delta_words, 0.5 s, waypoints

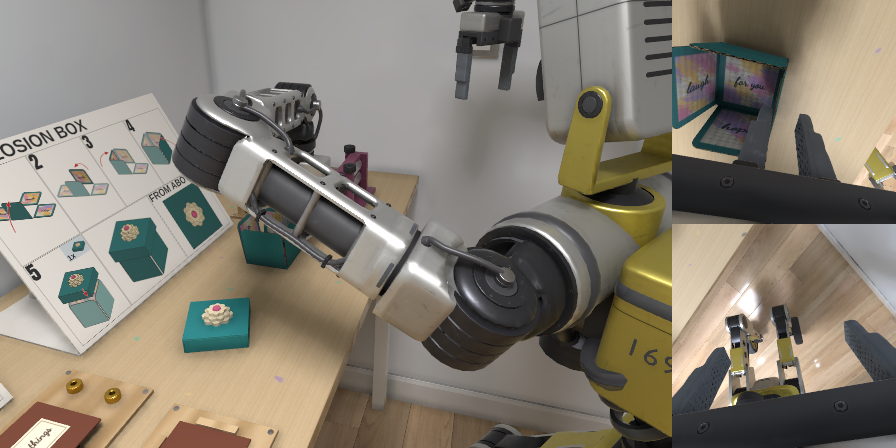R 257 170 874, 0 100 0, 78 0 62, 110. L -72 383 779, -2 100 1, 96 2 -28, 24. Base. Camera 462, 0 45 90, 100 0 0

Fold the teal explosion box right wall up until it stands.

R right 1 away 1 tipaway 0 L right 8 down 2 near 2 tipleft 1 B499500500
